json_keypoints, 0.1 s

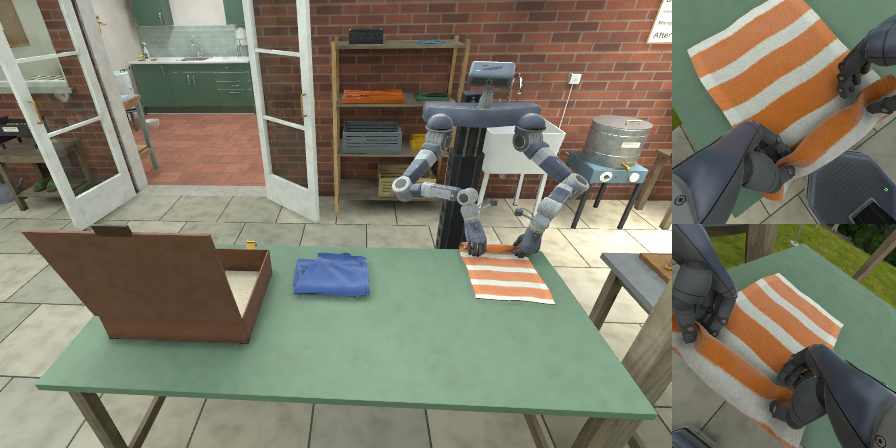R 507 -78 829, -22 16 -96, 97 15 -19, 30, tips 15 22 124, 21 67 125, 4 67 125, -13 67 121, -28 69 109. L 496 80 826, -63 -15 -76, -78 16 61, 3, tips 17 -38 124, 23 -56 126, 4 -57 125, -13 -50 122, -28 -52 109. Base. Camera 1811 -606 1744, -85 -5 -52, -5 100 -2
{"right": {"points": [533.0, -96.8, 945.0, 482.9, -81.8, 834.1, 531.2, -74.6, 824.5], "thumb": [14.7, 22.1, 124.3], "index": [21.3, 66.8, 125.1], "middle": [4.1, 67.0, 125.1], "ring": [-12.6, 67.4, 121.5], "little": [-27.8, 69.4, 109.4]}, "left": {"points": [571.3, 98.0, 917.7, 486.7, 81.9, 833.4, 504.6, 78.1, 819.3], "thumb": [16.8, -38.3, 124.0], "index": [23.3, -56.2, 125.9], "middle": [4.0, -56.5, 124.7], "ring": [-12.6, -50.3, 122.1], "little": [-27.8, -51.6, 109.3]}, "base": [0.0, 0.0, 0.000]}

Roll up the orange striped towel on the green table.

{"right": {"points": [520.1, -97.1, 948.5, 481.4, -82.3, 833.0, 532.4, -74.7, 828.5], "thumb": [14.8, 21.1, 124.4], "index": [21.3, 67.1, 125.1], "middle": [4.1, 67.4, 125.1], "ring": [-12.6, 67.8, 121.4], "little": [-27.8, 69.9, 109.4]}, "left": {"points": [560.6, 97.0, 927.1, 489.1, 80.7, 831.6, 506.1, 77.4, 821.5], "thumb": [15.3, -40.8, 122.5], "index": [20.7, -55.3, 124.4], "middle": [3.9, -57.0, 124.2], "ring": [-12.6, -58.3, 122.1], "little": [-27.8, -59.2, 109.3]}, "base": [0.1, 0.0, 0.000]}
